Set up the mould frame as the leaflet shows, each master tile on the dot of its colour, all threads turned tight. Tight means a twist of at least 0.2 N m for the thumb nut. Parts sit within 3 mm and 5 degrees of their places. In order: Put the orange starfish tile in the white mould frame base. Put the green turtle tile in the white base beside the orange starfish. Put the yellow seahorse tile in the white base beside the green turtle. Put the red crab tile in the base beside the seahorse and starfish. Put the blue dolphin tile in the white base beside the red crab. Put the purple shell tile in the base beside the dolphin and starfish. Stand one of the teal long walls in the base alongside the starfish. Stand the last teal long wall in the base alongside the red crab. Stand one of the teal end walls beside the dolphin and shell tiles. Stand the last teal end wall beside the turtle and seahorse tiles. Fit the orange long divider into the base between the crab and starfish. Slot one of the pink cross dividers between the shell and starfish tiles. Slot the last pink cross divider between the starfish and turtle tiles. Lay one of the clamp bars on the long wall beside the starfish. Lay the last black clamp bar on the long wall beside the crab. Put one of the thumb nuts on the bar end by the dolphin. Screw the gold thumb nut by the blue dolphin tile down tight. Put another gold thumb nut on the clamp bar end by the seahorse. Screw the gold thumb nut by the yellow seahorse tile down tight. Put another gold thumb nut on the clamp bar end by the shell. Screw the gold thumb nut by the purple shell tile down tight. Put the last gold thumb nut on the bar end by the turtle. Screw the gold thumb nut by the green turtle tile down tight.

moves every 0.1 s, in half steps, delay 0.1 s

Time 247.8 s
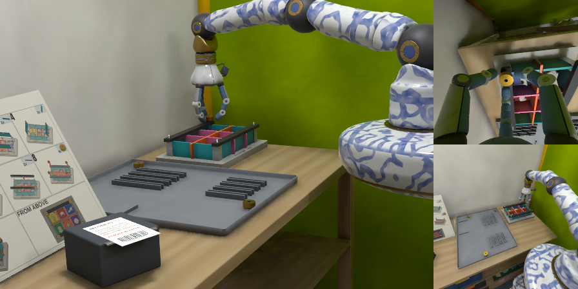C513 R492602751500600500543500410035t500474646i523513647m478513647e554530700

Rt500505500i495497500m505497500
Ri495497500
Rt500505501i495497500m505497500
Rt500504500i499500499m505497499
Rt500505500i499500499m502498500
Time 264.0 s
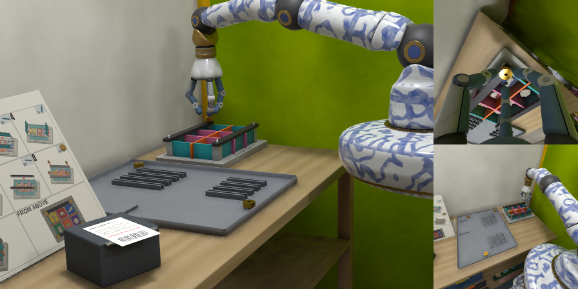C513 R493597751500600500595500468035t500474647i522513647m477512647e547526692

R508490407501474498500
R511496380501450498500
R515500368498428499500
R516502369498408499500
R517502376498396499500
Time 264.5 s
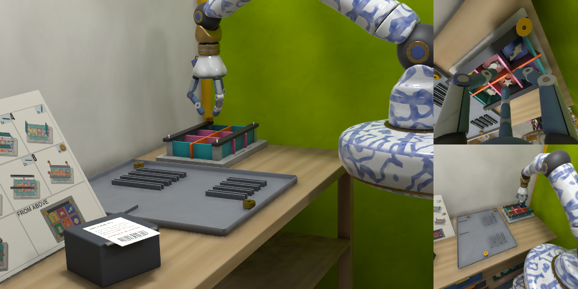C513 R496593727499600500600501501035t500474647i522513647m478512647e550500675

R517502378498390499500
R516502380498390499500
R514502379500390500500
R514504379500390500500
R514504379499390497500e535464481
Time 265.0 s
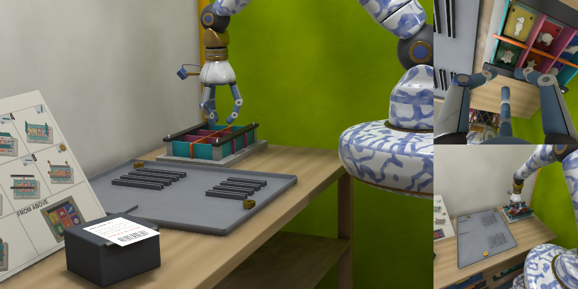C513 R500593695499600500556500583035t500474647i522513647m478512647e559485662

R516502380499390497500
R515502381498388499500
R513502381498390499500
R513502381498390499500
R513504381498392499500
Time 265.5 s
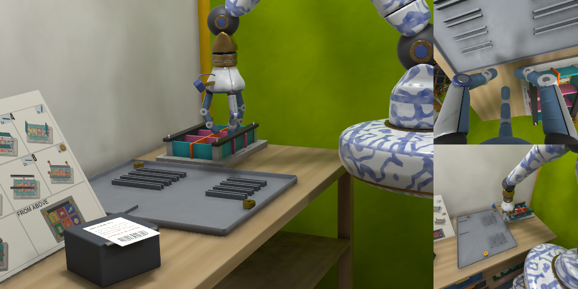C513 R505593663500600500460500592035t500474647i522513647m478512647e565478656

R514504379498390499500
R514502379498390499500
R515502377500388500500
R515504377500394500500
R515510372498406499500
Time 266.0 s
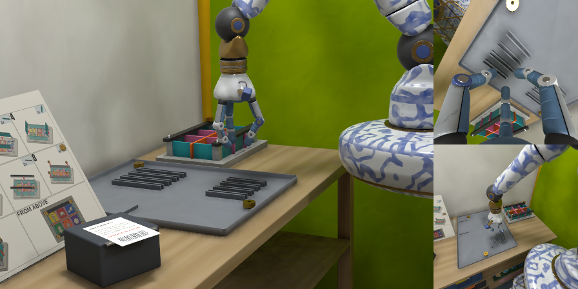C513 R510593632500600500401500516035t500474647i522513647m478512647e566476649

R514520374498422499500e478516477
R510544397498448499500
R507562428498470499500
R502560461
R499546484
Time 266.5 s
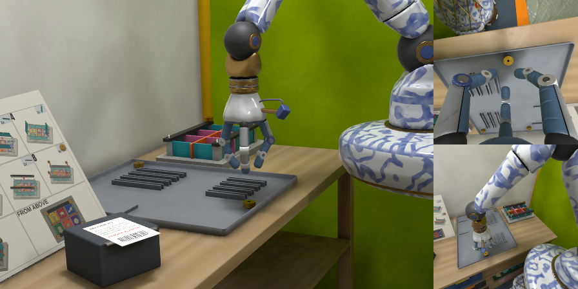C513 R514600604500600500410500457035t500474647i522513647m478512647e557483641

R497530497500500500500
R496518498
hold
R498504499
hold
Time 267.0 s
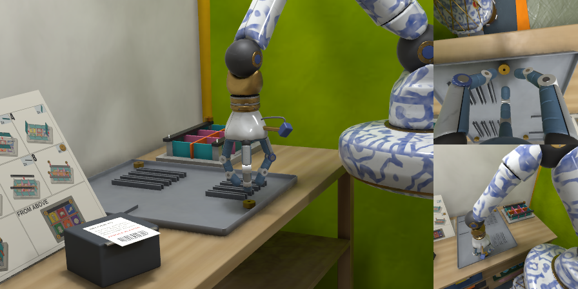C513 R514607602500600500411500455035t500474647i522513647m478512647e553486639

hold
hold
R497516501t500502499i498499499m503499499
R497532501t500505498i494496497m507496497
R496542500t500501500i499499500m502499500
R495546502t500503500i496498499m504498499
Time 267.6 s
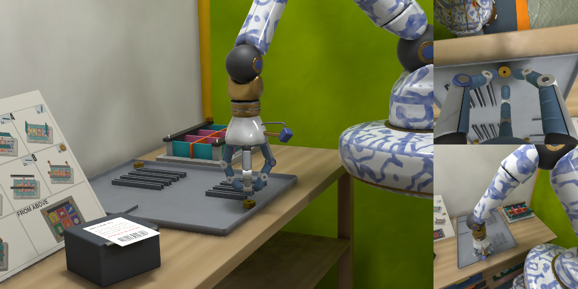C513 R514611603500600500411500455028t500477645i519511645m481510645e552487639

R496538500t500505498i493496497m507496497
R498530499t500499501i502501501m498501501
R498520499
R498516499t500496502i506503503m493504503
Rm497502501
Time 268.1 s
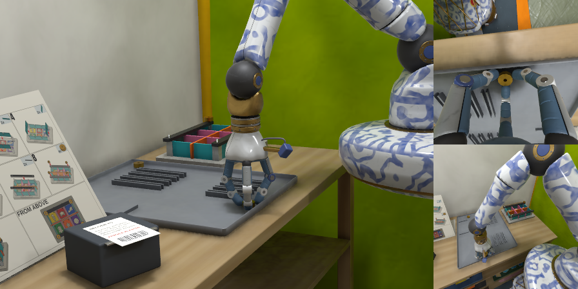C513 R514618603500600500411500455029t500477646i520511646m481511646e548492637

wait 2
Rt500505500i496498500m504498500
hold
Rt500505500m504498500
Rt500505500i496498500m504498500
Rt500502499i498498499m502499499
